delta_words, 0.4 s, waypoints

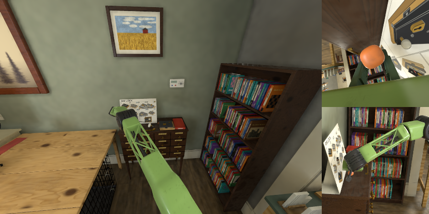R -302 670 1044, 76 61 24, -24 -7 97, 33. Camera 744, 0 43 90, 100 0 0

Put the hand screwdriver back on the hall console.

R left 21 down 47 near 2 tipaway 4 cw 3 tipright 7 close 33
